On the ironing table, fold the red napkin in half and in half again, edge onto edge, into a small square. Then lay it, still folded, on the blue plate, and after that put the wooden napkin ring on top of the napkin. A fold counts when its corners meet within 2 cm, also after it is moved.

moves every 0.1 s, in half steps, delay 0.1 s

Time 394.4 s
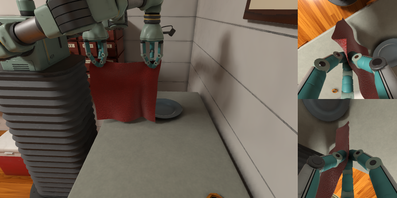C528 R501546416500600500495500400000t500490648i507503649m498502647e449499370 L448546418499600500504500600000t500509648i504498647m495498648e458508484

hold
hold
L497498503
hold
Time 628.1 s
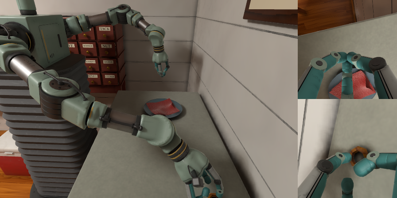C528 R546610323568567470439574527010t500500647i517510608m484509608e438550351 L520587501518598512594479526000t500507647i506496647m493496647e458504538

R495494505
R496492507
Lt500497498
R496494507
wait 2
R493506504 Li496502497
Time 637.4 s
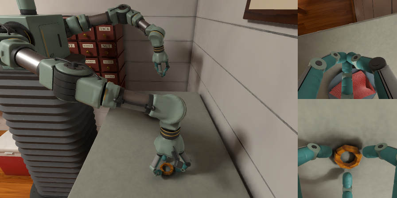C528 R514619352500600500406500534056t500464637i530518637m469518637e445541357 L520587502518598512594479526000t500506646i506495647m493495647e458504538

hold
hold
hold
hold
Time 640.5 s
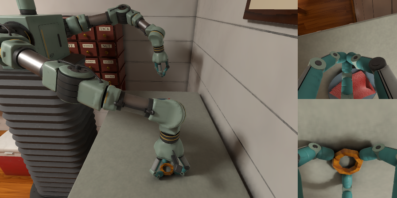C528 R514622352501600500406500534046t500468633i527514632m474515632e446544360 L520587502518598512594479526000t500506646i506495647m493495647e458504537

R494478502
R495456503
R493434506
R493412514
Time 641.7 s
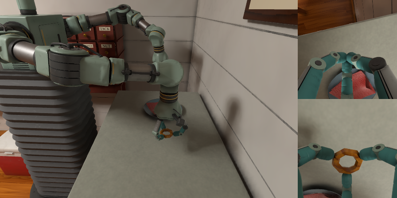C528 R515601377501600500402501518045t500468633i526515633m474514633e446529356 L520587501518598512594479526000t500506646i506495647m493495647e458504538

R500494641500474500500
R500494641500474500500
R500494641500474500500
R501494641500474500500
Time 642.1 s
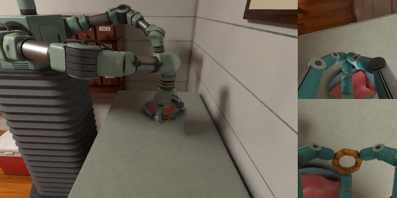C528 R515600400500600500400500503045t500468633i526515633m474514633e452529367 L520587502518598512594479526000t500506646i506495647m493495647e458504538

R501492641500474500500
R501492641500472500500
R500494639500472500500
R499494629500472500500
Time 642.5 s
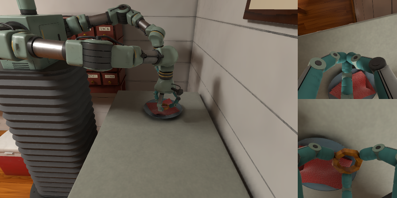C528 R516600424499600500401499487045t500468633i526515633m474514633e457529383 L520587502518598512594479526000t500506646i506495647m493495647e458504538

R498498615499472498500
R496508602501476498500
R497522590501484498500
R497540567
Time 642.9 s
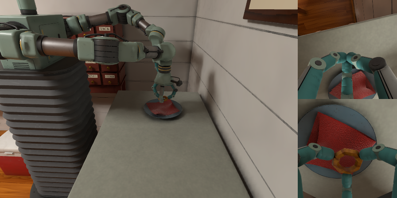C528 R517600444500600500404500472045t500468633i526515633m474514633e460529401 L520587502518598512594479526000t500506646i506495647m493495647e458504538

R497552544500496500500
R496554522
R494544510
R494526502
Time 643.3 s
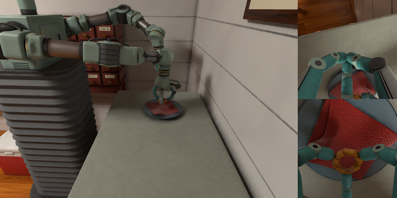C528 R517609451500600499405499470045t500468633i526515633m474514633e459535413 L520587502518598512594479526000t500506646i506495647m493495647e458504538

R495512497
hold
hold
R493496498i496497498m505498499
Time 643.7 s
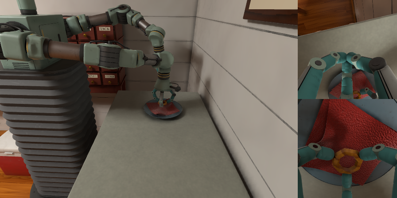C528 R517612452500600500405500470045t500468633i526515633m474514633e458537415 L520587502518598512594479526000t500506646i506495647m493495647e458504538

hold
hold
hold
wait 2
R494496493
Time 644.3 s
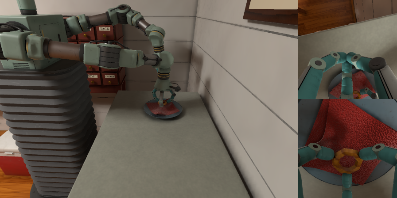C528 R517612452500600500405500470046t500468633i527514633m474514633e458537415 L520587502518598512594479526000t500506646i506495647m493495647e458504538

R494496491
hold
hold
hold
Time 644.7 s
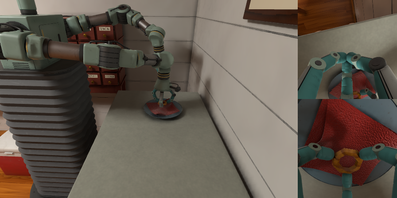C528 R517612451500600500405500470046t500468633i527514633m474514633e458537414 L520587502518598512594479526000t500506646i506495647m493495647e458504538

hold
R493506498
R493514498
R493524498
R495526497
R493526498
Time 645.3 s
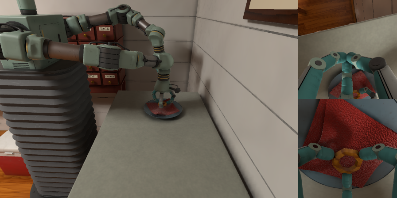C528 R517614451500600500405500470046t500468633i527514633m474514633e458539414 L520587502518598512594479526000t500506646i506495647m493495647e458504538

R493522498
Ri494498498m506497497
hold
hold
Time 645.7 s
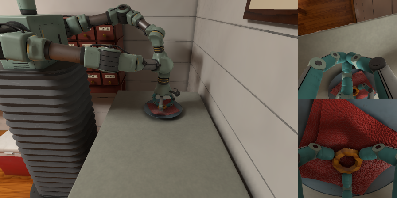C528 R517618451500600500405500470045t500468633i527514633m474514633e457542416 L520587502518598512594479526000t500506646i506495647m493495647e458504538

hold
hold
R493492498i497499500m503499500
R493490498t500498504i502502504m498502504
R495488495t500494506i506504506m494504506
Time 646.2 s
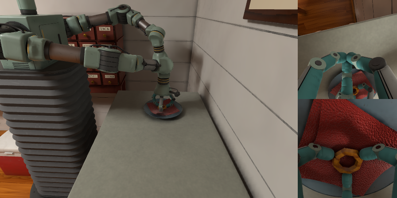C528 R517618451500600500405500470046t500468633i527515633m474515634e457542416 L520587502518598512594479526000t500506646i506495647m493495647e458504538

R495490495i506504506m493504506
Rt500495503m495503503
Rt500496502
Rt500499501
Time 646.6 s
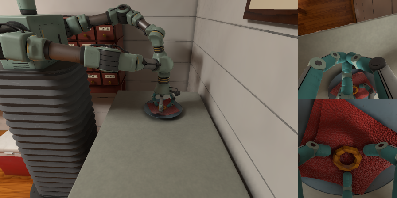C528 R517617451500600500405500470060t500462639i533519640m467519640e457541416 L520587502518598512594479526000t500506646i506495647m493495647e458504538

Rt500501500
hold
hold
hold
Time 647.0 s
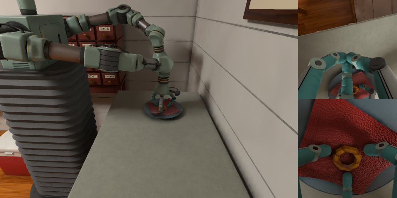C528 R517617451500600500405500470060t500462640i533519640m467519639e457541416 L520587502518598512594479526000t500506646i506495647m493495647e458504538

R493480498
R493460498
R493428496
R491404490
R487390468
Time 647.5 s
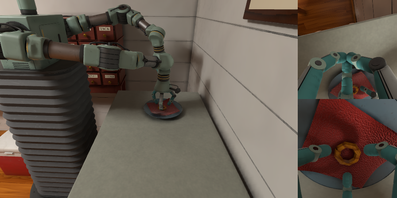C528 R517612451500600500405500470060t500462640i533519640m467519639e458537414 L520587502518598512594479526000t500506646i506495647m493495647e458504538

R481390445
R472408412e502446392
R466432389e493464375
R464452373
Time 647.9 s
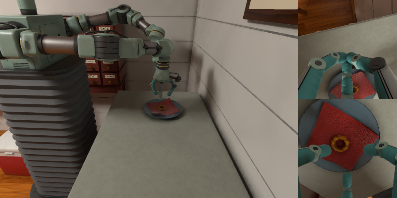C528 R515595444500600499405500470060t500462640i533519640m467519639e460526400 L520587502518598512594479526000t500506646i506495647m493495647e458504538

R463462369
R463466369
R461468370
R462468374
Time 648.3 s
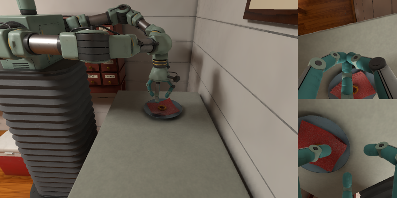C528 R509588423501600500405500470060t500462640i533519640m467519639e456521377 L520587502518598512594479526000t500506646i506495647m493495647e458504538

R466470381
R472474402
R478480425
R484488457
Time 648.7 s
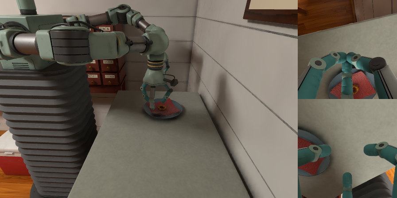C528 R504583402500600500405500470060t500462640i533519640m467519639e448517359 L520587502518598512594479526000t500506646i506495647m493495647e458504538

hold
R497496495
hold
hold
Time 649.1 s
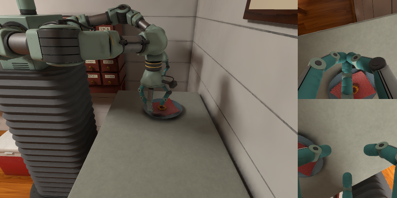C528 R502582397500600500405500470060t500462640i533519640m467519639e445516355 L520587501518598512594479526000t500506646i506495647m493495647e458504538

hold
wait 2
R499498504
R500498506
hold
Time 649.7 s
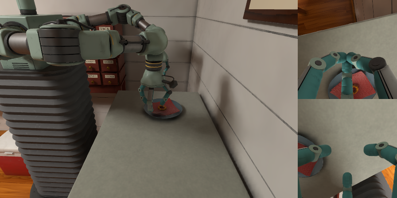C528 R503582397500600500405500470060t500462640i533519640m467519639e446516355 L520587501518598512594479526000t500506646i506495647m493495647e458504538

hold
hold
hold
Lt500507502i505497502m495497502
Lt500539508i534480508m469482507
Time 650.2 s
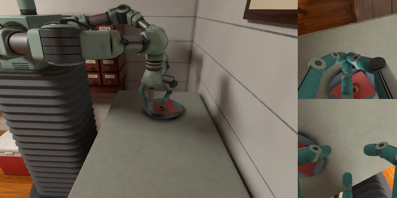C528 R503582397500600500405500470060t500462640i533519640m467519639e446516356 L520587502518598512594479526000t500506646i506495647m493495647e458504538

Lt500564504i556467504m444468504
Lt500563498i552470500m447470500
Lt500536495i533481495m465480495
Lt500519494i520490493m480489493
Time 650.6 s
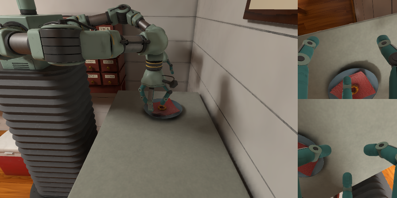C528 R503582397500600500405500470060t500462640i533519640m467519639e446516356 L520587502518598512594479526122t500571651i558465653m441466653e458504538

Lt500509496i510495495
Lm495497497
Lt500503499i502499498
Lt500501500i501500499m500500499
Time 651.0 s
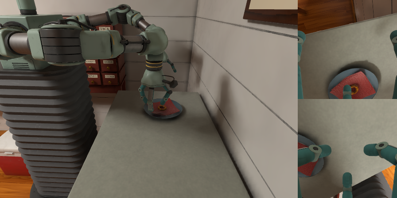C528 R503582397500600500405500470060t500462640i533519640m467519639e446516356 L520587502518598512594479526142t500584646i571458647m429458648e458504538

Lt500498500
Li500501500
Lt500498500
hold
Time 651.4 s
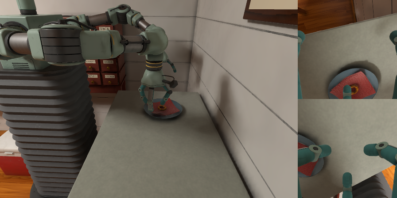C528 R503582397500600500405500470060t500462640i533519640m467519639e446516356 L520587502518598512594479526142t500582646i571459647m429458647e458504538

hold
Lm500501500
hold
hold
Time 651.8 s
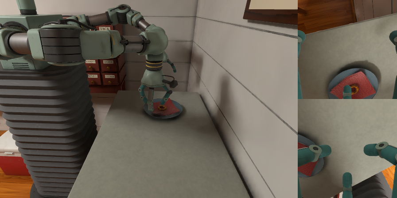C528 R503582397500600500405500470060t500462640i533519640m467519639e446516356 L520587502518598512594479526142t500582646i571459647m429459647e458504538

done
